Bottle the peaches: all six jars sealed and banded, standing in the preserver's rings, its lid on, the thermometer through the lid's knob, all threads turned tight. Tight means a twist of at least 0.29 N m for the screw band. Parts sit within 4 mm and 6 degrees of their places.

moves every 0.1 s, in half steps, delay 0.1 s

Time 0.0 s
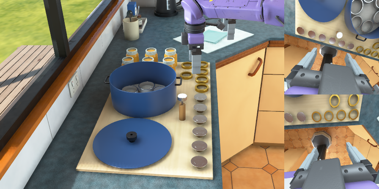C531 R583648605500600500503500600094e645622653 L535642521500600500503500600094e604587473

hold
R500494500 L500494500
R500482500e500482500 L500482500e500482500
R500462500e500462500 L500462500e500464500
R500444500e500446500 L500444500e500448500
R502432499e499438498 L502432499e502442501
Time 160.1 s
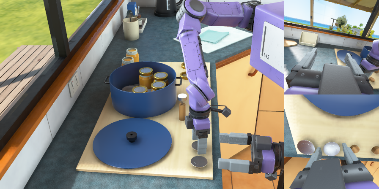C531 R535701482500600500490500599069e536606556 L538655423402500521521500598094e615575414

hold
R500500500500500500473
R500500500
hold
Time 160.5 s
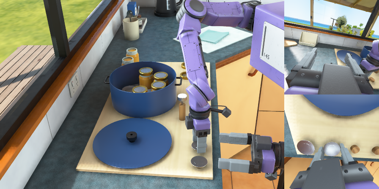C531 R535701482500600500489500599053e536606556 L538655423402500521521500598094e615575414

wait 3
R500484500
R499466502e499486510
R495430509e499466525
R493402523e501448542
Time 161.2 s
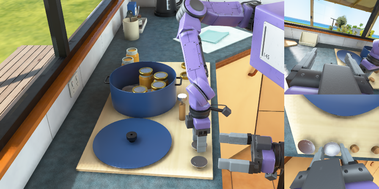C531 R534700482500600499489501599053e536605556 L538655423402500521521500598094e615575414

R481386553e500434573
R471388587e500432602
R458408619e499444629
R451428642e503460642
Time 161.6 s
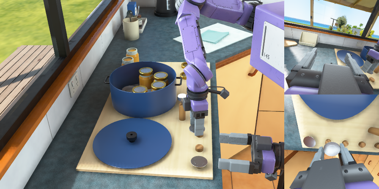C531 R531682491499600499489501599053e536593572 L538655422402500521521500598094e615575414

R446450653502500499500e508476648
R445464657e516492650
R444476659e524504648
R446484661e534514645
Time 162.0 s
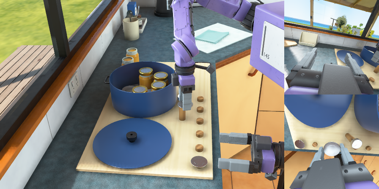C531 R524674511500600499489501599053e537590590 L538655423402500521521500598094e615575414

R446490661e541524641
R445492663e549530635
R443494663e554538625
R443496663e559544614
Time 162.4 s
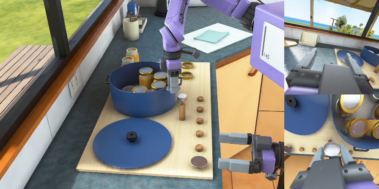C531 R515671536500600499489501599053e543593613 L538655423402500521521500598094e615575414

R444496661e562550605
R444498661e563554593
R443496663e562554580
R443496663e559554569
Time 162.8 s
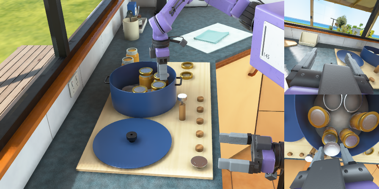C531 R505670565500600499489501599053e555603634 L538655423402500521521500598094e615575414

R443496663
R443496663
R443498663
R443496663
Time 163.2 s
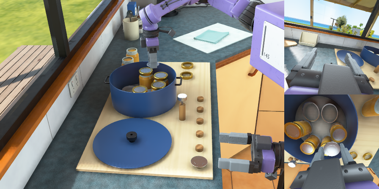C531 R497669587500600499489501599053e562609641 L538655423402500521521500598094e615575414

R443496663
R443496665
R443496665
R443496665
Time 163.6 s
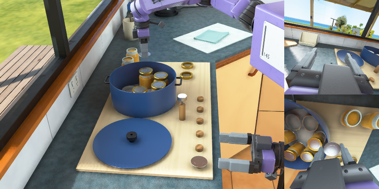C531 R487668615500600499489501599053e566613644 L538655423402500521521500598094e615575414

R443496663
R446500661e462486473
R449512652e448490462
R453526636e438502453
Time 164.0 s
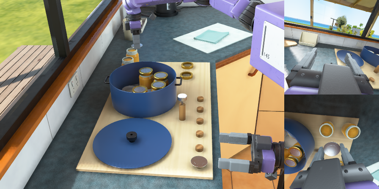C531 R478668641501600499489501599053e561611641 L538655423402500521521500598094e615575414

R463536600
R478540562
R489530530
hold
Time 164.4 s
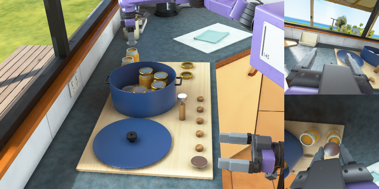C531 R473673656500600499489501599053e553612635 L538655423402500521521500598094e615575414

hold
hold
hold
hold
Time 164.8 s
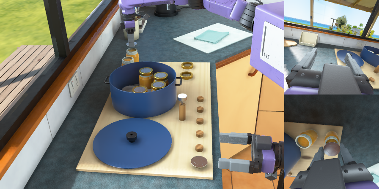C531 R472674657500600500489500599053e553613635 L538655423402500521521500598094e615575414

hold
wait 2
R500506500
R498514499
R498528499
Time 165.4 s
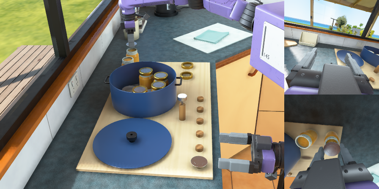C531 R472675657500600500489500599053e553613635 L538655423402500521521500598094e615575414

R498536499
R500538500
R500530500
R500518500
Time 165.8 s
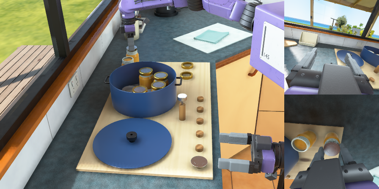C531 R472680657500600500489500599053e552614634 L538655423402500521521500598094e615575414

R500508500500500500514
hold
hold
hold
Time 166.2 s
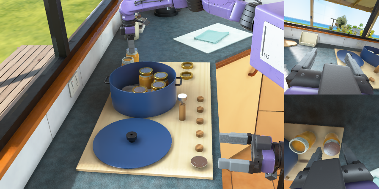C531 R472682657500600500489500599067e552615634 L538655423402500521521500598094e615575414

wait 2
R500486500
R501468498
R504438487
R512418466
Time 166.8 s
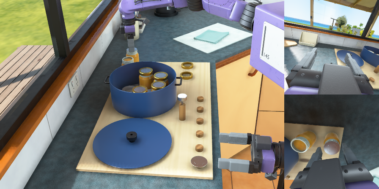C531 R472679657500600500489500599067e552614634 L538655423402500521521500598094e615575414

R523420427
R536436390
R543464363e551506541
R548484347e543514533
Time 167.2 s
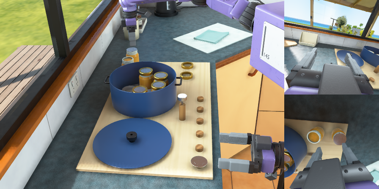C531 R476667643500600500489500599067e560610640 L538655423402500521521500598094e615575414

R549498343
R549504341
R551506342
R552508340
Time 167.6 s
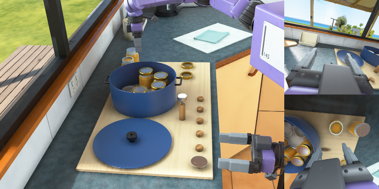C531 R483667621499600501489499599067e564612643 L538655423402500521521500598094e615575414

R552508340
R552510340
R550510340
R550510340e458464459
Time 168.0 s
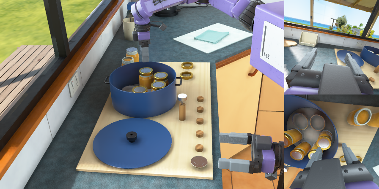C531 R491668596499600501489499599067e562609641 L538655423402500521521500598094e615575414

R549510341e449460446
R552510340e447460439
R552510340e444456428
R552510340e441454415
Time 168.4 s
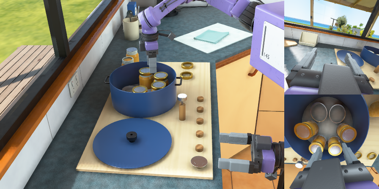C531 R498669571500600501490499599067e555603634 L538655423402500521521500598094e615575414

R552510340e442456404
R552510340e443460394
R550510340e445466385
R550510340e451470374
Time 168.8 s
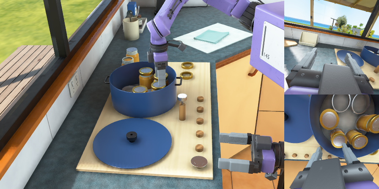C531 R507670543500600501489499599067e544594615 L538655423402500521521500598094e615575414

R550512338e458478370
R552512338e466484363
R552510338e473492359
R552510338e482496358
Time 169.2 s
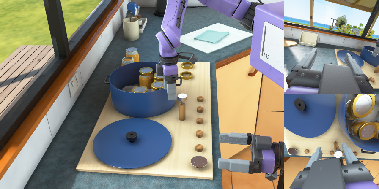C531 R513672521500600501489499599067e539591599 L538655423402500521521500598094e615575414

R552512338e490506354
R552516338e498514352
R552520340e509524353
R551528342e517536353
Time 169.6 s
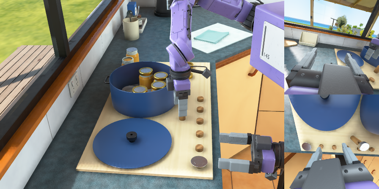C531 R522674493500600501490499599067e537591571 L538655423402500521521500598094e615575414

R551540344e526550351
R548554352e534560358
R543574371e536572375
R536586396e534578395
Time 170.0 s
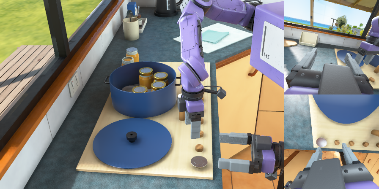C531 R529681470500600501489499599067e542600548 L538655423402500521521500598094e615575414

R524582430e524570430
R513566460
R507542483
R504522495
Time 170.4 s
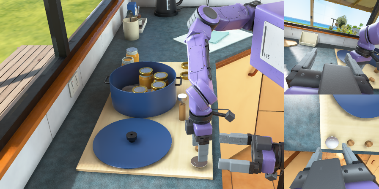C531 R532692461500600501489499599067e545608539 L538655423402500521521500598094e615575414

hold
hold
hold
hold
hold
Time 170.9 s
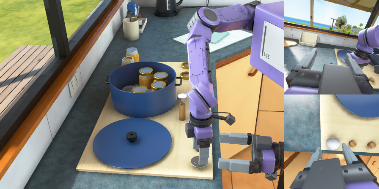C531 R532693461500600500489500599067e545610539 L538655423402500521521500598094e615575414

R499506502
R499516504
R496532507
R496542507
R496542505
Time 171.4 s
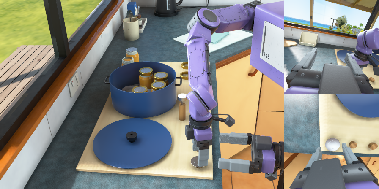C531 R532697461500600500489500599067e545611539 L538655423402500521521500598094e615575414

R497534503
R500520500
hold
hold
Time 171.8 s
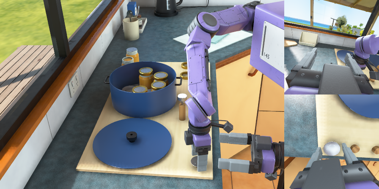C531 R532701462500600500489500599067e545613538 L538655423402500521521500598094e615575414

hold
R499500502500500500475
hold
hold
R500500500
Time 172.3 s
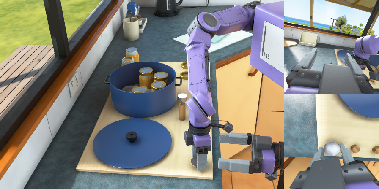C531 R532702462500600500489500599054e545614538 L538655423402500521521500598094e615575414

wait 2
R500486500
R499466502500498500500
R498432508500488500500e492462521
R492404521500474500500e483450539
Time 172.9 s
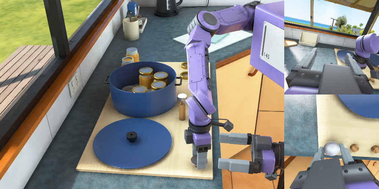C531 R532699462500600500489500599053e545613538 L538655423402500521521500598094e615575414

R481392553500458500500e470438568
R467394586502444501500e461436599
R456412618502438499500e456444625
R448430637502434499500e456462639
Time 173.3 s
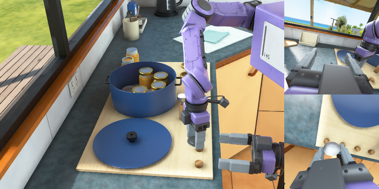C531 R528681472499600500463500593053e539601552 L538655423402500521521500598094e615575414

R445450649502434499500e462478649
R444464653502432499500e469494651
R444474654502432501500e480504652
R441480656502432501500e491512649
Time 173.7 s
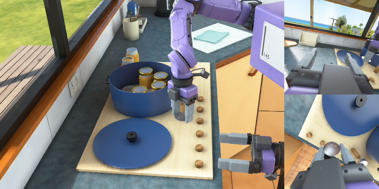C531 R519674496500600500432500573053e533599576 L538655423402500521521500598094e615575414

R441486656502434501500e502520648
R441490658502434499500e513526645
R442492658502434499500e522528635
R442492658502434499500e531534632
